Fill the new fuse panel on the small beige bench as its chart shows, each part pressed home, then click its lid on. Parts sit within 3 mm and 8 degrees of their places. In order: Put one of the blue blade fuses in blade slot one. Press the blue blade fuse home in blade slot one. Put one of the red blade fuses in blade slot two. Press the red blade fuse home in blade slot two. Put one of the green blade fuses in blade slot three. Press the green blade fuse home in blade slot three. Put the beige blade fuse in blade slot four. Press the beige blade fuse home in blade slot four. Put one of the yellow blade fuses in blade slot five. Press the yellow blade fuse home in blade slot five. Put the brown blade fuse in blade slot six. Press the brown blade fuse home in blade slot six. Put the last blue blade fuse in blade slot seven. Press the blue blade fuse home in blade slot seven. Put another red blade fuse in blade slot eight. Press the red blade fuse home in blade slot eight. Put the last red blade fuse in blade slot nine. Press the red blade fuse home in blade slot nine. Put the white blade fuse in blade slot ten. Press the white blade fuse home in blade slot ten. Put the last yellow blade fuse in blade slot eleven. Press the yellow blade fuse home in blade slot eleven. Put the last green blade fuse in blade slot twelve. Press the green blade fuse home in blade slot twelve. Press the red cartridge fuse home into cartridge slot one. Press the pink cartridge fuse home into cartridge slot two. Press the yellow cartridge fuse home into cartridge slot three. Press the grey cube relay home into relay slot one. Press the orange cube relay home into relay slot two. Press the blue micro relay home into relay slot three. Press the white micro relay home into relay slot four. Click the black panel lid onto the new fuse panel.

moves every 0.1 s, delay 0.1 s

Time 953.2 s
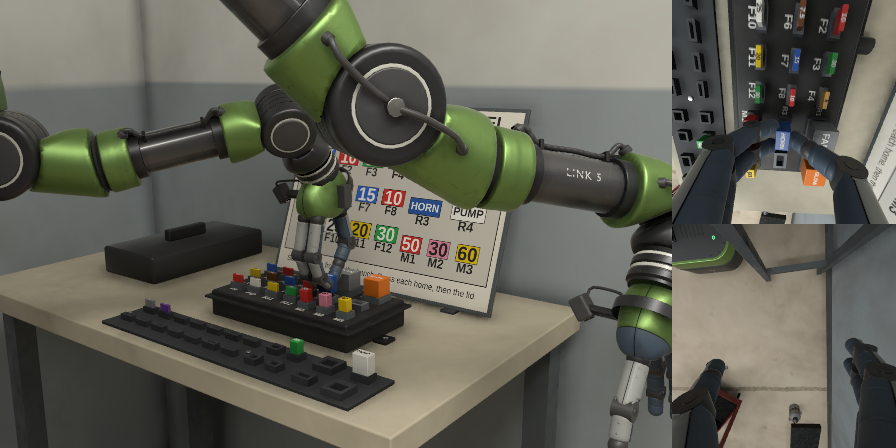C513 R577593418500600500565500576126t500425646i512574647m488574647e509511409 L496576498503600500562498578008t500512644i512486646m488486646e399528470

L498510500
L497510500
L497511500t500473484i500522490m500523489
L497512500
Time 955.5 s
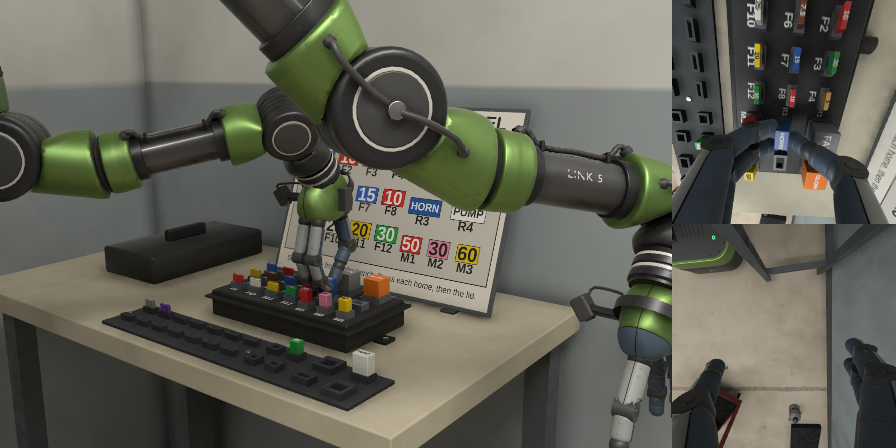C513 R577593418500600500565500576126t500425646i512574647m488574647e508511409 L496577498502600500562499578010t500512644i512485646m488485647e399528470

Lt500502500i500497500m500497500
Lt500502499
hold
hold
Lt500502501m500499500
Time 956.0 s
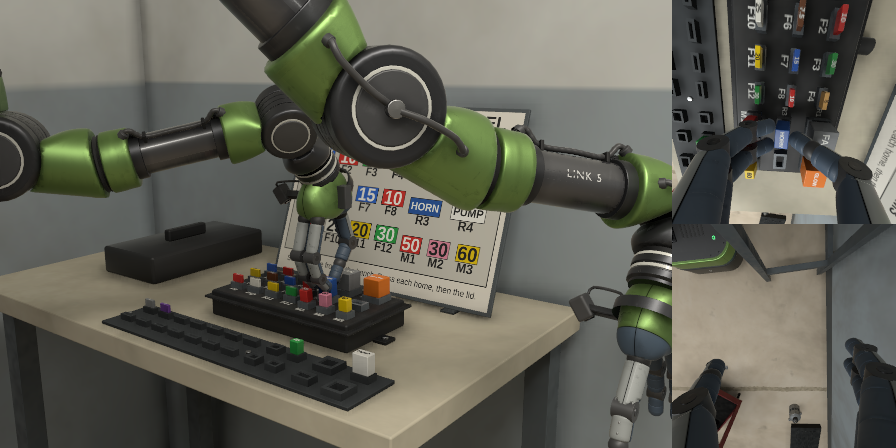C513 R577593418500600500565500576126t500425646i512574647m488574647e509511409 L496576498502600500562499578016t500515643i512482646m488482647e399528470

L498495500t500504502
L498485500t500504502i500499500
L499479495t500504501
L502478486
L505484471501500500500
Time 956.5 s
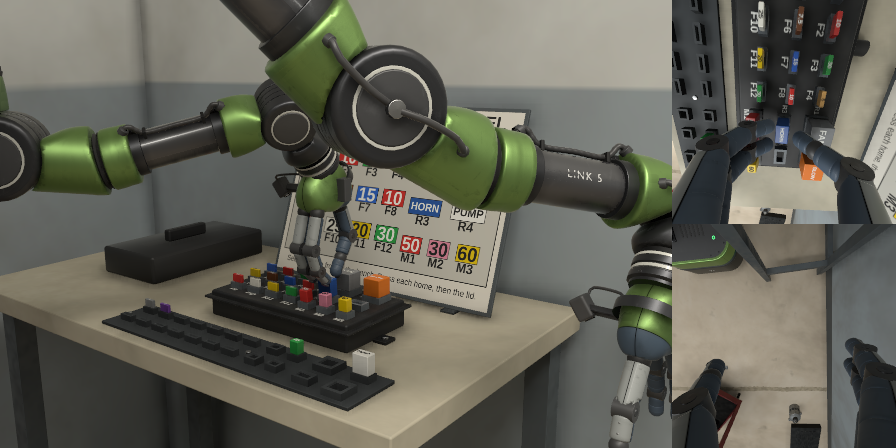C513 R577593418500600500565500576126t500425646i512574647m488574647e509511409 L496572497503600500562499578021t500519645i512481646m488481647e399528470

L509490454
L512495442502500499500
L513498435502500499500
L513500433502500499500
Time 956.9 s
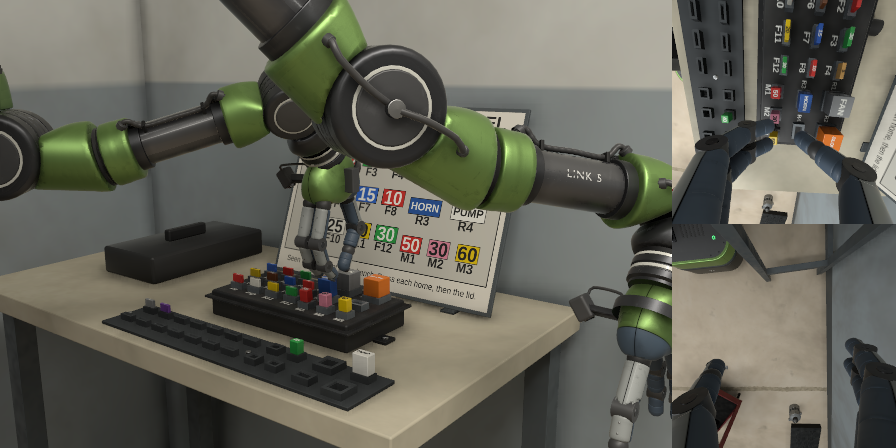C513 R577593418500600500565500576126t500425646i512574647m488574647e509511409 L500569482503600502562497578022t500520645i512481646m488481647e403527464

L513500433502500499500
L512504436
L511512442502500499500
L508521455
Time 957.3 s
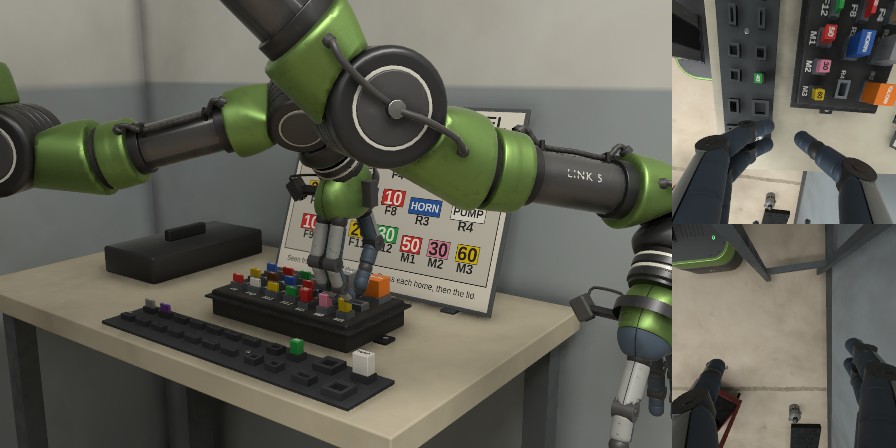C513 R577593418500600500565500576126t500425646i512574647m488574647e509511409 L505569463504600504562495578022t500520645i512481646m488481647e406525458

L505528471
L501527486501500500500
L500521495
L499512498
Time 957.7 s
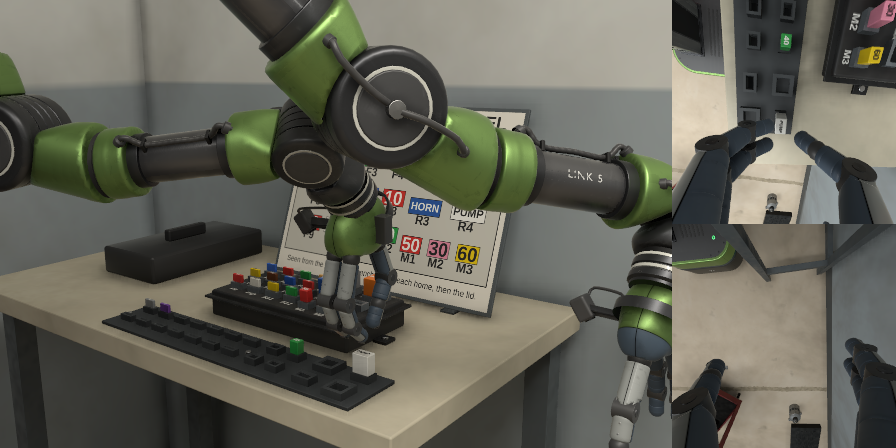C513 R577594418500600500565500576126t500425646i512574647m488574647e509511409 L508577451504600506562493578022t500520645i512481646m488481647e410522453

L499505500500500499500
hold
L498500500
hold
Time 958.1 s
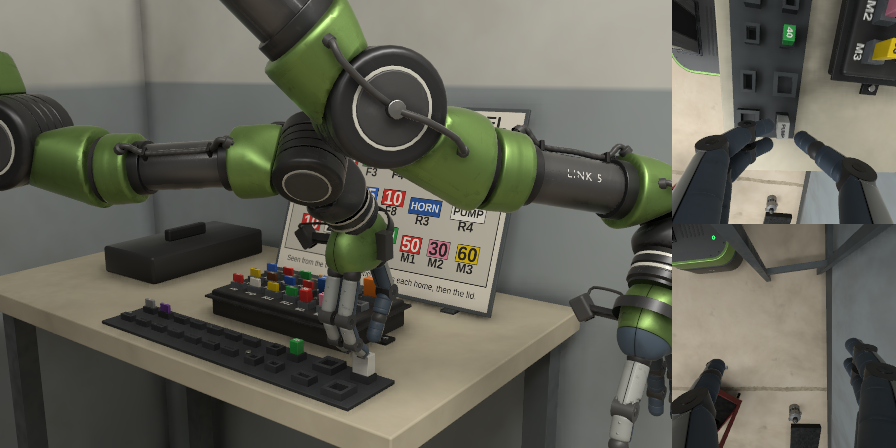C513 R577593418500600500565500576126t500425646i512574647m488574647e509511409 L508581451504600506562493578022t500520645i512481646m488481647e410522453

hold
L499502500
L499506500
L499510500
L498512500
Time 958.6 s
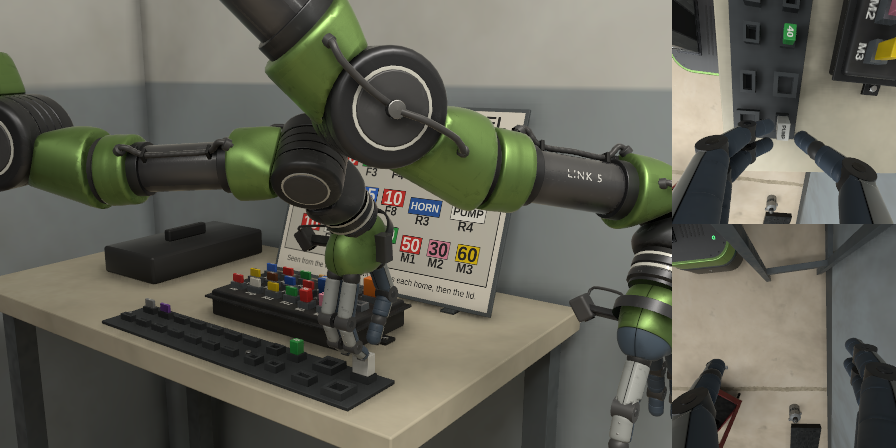C513 R577593418500600500565500576126t500425646i512574647m488574647e509511409 L508582451504600506562493578022t500520645i512481646m488481647e410522453

L498510500
L498506500
hold
L499501500
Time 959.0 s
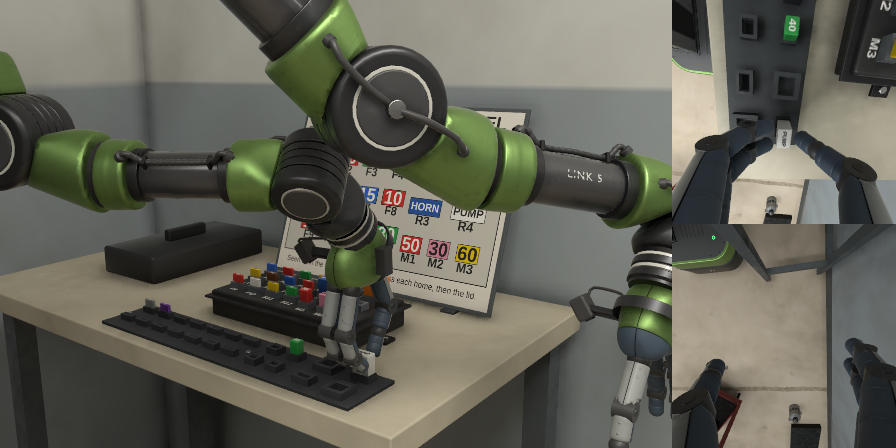C513 R577593418500600500565500576126t500425646i512574647m488574647e509511409 L508585451504600506562493578022t500520645i512481646m488481647e410522453

hold
Lt500496501i500504501m500506500
hold
Lt500496500i500505500
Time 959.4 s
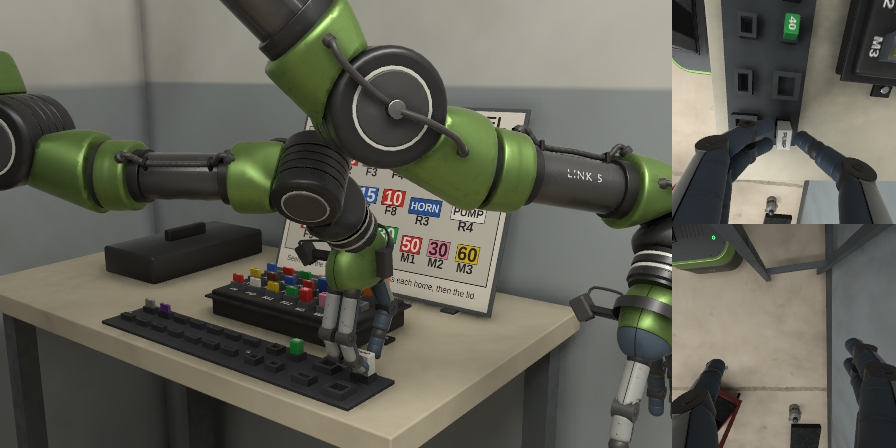C513 R577593418500600500565500576126t500425646i512574647m488574647e509511409 L508586451504600506562493578019t500519645i512482647m488483647e410522453

L498499500t500494500i500506500m500506500
Lt500494500i500506500m500501500
Lt500499499i500502499m500502499
Lt500489494i500510495m500511495
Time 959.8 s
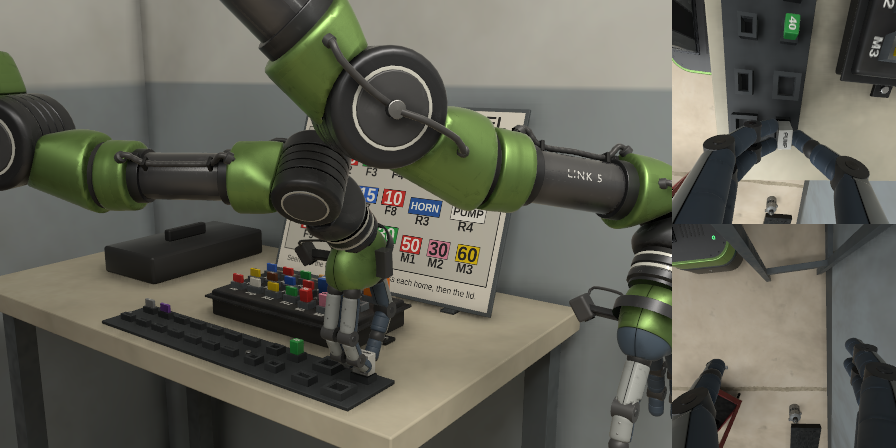C513 R577593418500600500565500576126t500425646i512574647m488574647e509511409 L508585451504600506562493578012t500515647i512486648m488486648e410522453

Lt500478487i500519490m500521490
Lt500470482i500524487m500526487
Lt500472484i500524488
hold
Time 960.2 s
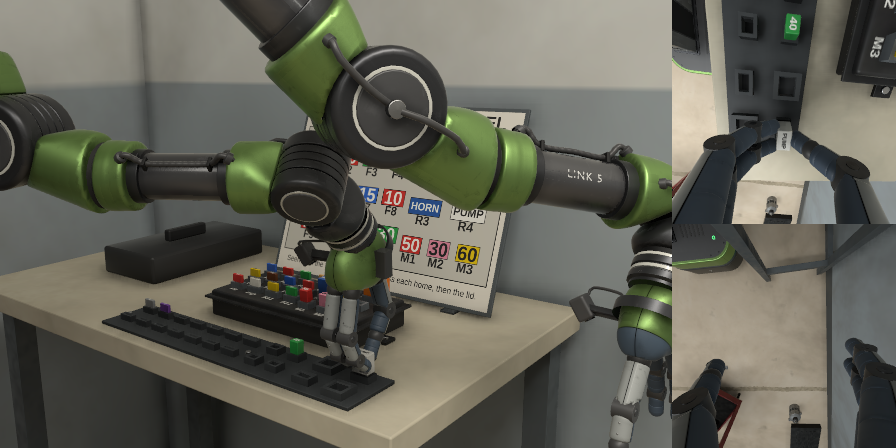C513 R577594418500600500565500576126t500425646i512574647m488574647e509511409 L508586451504600506562493578009t500513644i512487646m488487647e410522453

Lt500474485
hold
hold
L499490501
L499479501
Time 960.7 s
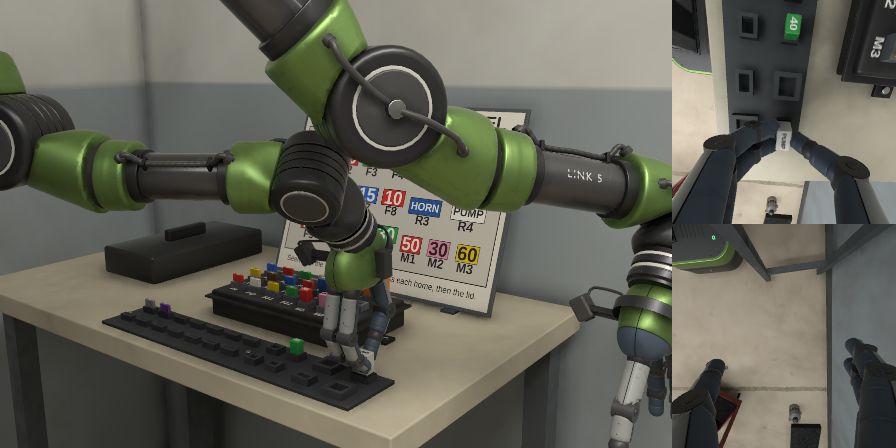C513 R577593418500600500565500576126t500425646i512574647m488574647e509511409 L507585451504600506562493578009t500513644i512487646m488487647e410522453

L499464503
L498456507
L498458518
L498467531499500501500
